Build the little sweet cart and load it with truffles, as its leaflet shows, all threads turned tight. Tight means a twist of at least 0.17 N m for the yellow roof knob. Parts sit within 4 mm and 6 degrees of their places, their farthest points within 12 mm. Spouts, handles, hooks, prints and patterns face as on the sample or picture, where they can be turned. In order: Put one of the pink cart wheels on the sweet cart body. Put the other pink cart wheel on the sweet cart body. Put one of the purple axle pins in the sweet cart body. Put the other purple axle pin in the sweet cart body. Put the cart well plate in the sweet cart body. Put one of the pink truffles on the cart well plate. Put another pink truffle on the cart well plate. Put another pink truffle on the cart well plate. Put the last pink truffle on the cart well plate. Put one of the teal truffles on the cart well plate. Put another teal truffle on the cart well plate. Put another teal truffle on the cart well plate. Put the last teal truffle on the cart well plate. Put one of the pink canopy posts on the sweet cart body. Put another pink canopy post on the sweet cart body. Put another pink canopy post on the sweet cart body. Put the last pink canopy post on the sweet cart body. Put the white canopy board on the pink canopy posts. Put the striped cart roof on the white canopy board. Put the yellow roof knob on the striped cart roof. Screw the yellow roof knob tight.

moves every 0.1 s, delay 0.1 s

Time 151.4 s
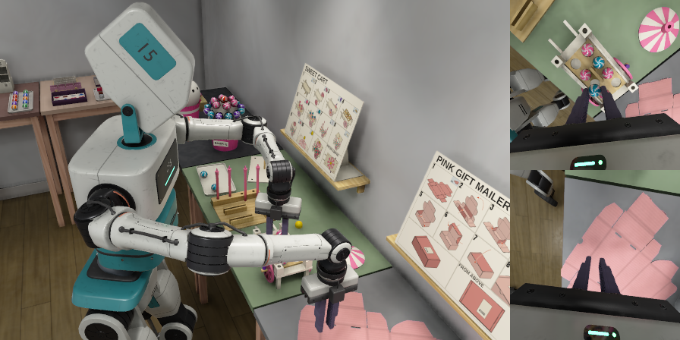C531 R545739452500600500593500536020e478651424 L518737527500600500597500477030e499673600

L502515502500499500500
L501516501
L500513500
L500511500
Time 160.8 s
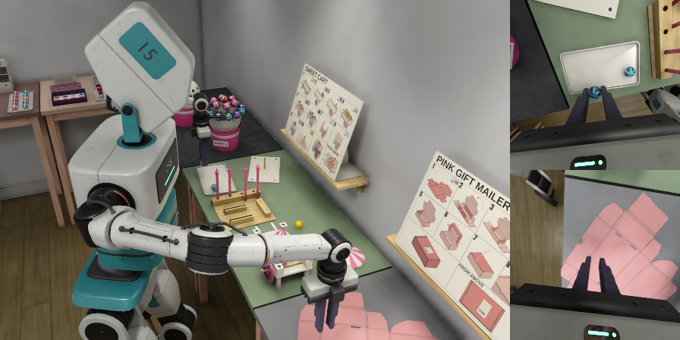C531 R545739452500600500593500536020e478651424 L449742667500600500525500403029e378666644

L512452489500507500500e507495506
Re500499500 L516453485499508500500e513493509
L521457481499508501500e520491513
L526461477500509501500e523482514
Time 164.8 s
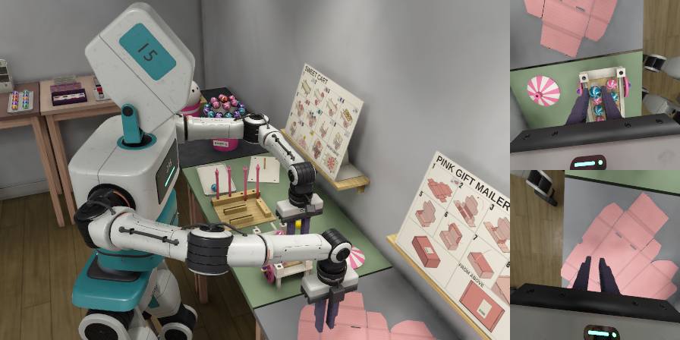C531 R545739452500600500593500536020e478651424 L533736524500600500407500463029e501668592

hold
hold
L500506500
L500513500
L500516500
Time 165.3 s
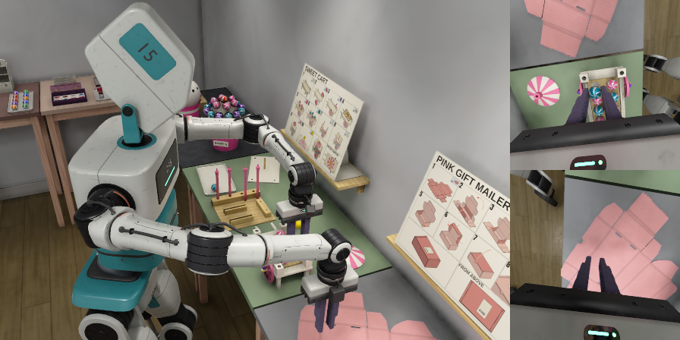C531 R545739452500600500593500536020e478651424 L533737524500600500407500463029e501669592

L500515500
L500512500
L499509500500501500505
L500505500
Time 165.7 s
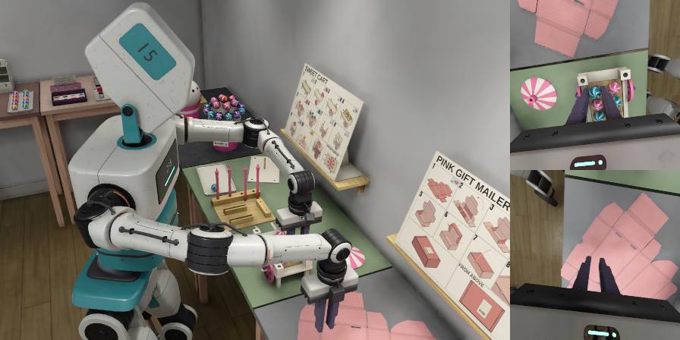C531 R545739452500600500593500536020e478651424 L533744524500600500407500463029e501672592

L500502500
hold
hold
hold
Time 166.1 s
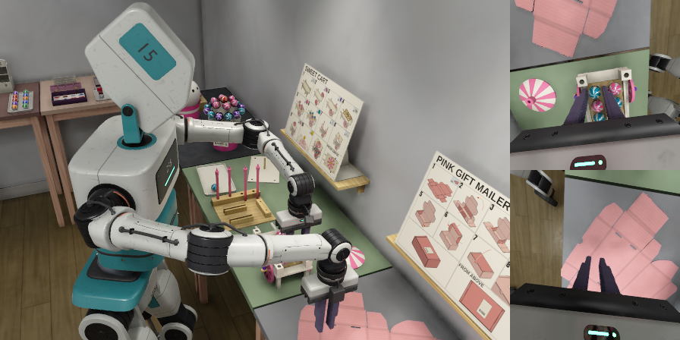C531 R545739452500600500593500536020e478651424 L533745524500600500407500464034e501673592

L500488500
L500475500500499500500
L498462503500496500500e501478504
L495455508500492500504
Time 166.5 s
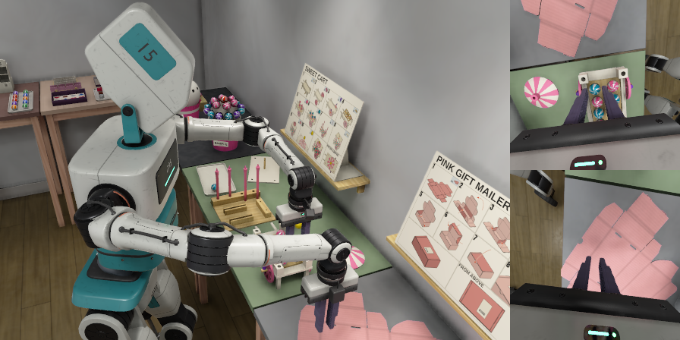C531 R545739452500600500593500536020e478651424 L532738524500600500407500463034e501670592

L490456518500488500500
L484462527500484500500
L479474535500482500500
L476486539500481501500
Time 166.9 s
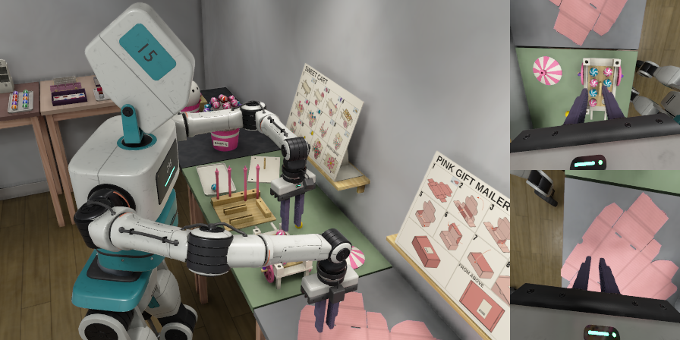C531 R545739452500600500593500536020e478651424 L527720533501600500417501445038e500661601

L475494542500481501500
L474499543501481501500e479499544
L473501543501481501500e476498542
L474501543500481501500
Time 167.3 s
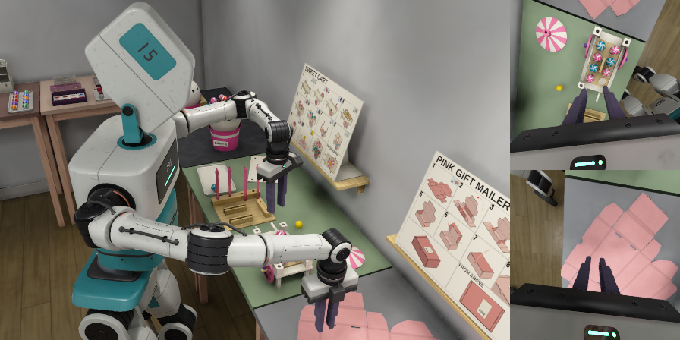C531 R545739453500600500593500536020e478651424 L516717552501600500436501423038e492660620

L474501543500481501500
L473501543500481501500
L473501544500481501500
L473501544501481502500
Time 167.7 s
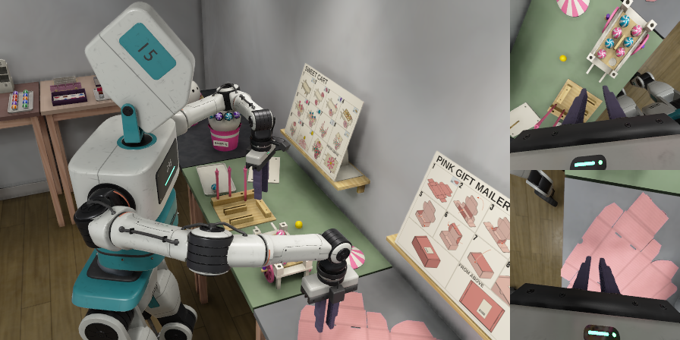C531 R545739452500600500593500536020e478651424 L504717571501600499461500408038e478660638

L473500543501481502500
L474500543500481501500
L474501544500482500500
L473501544501482501500
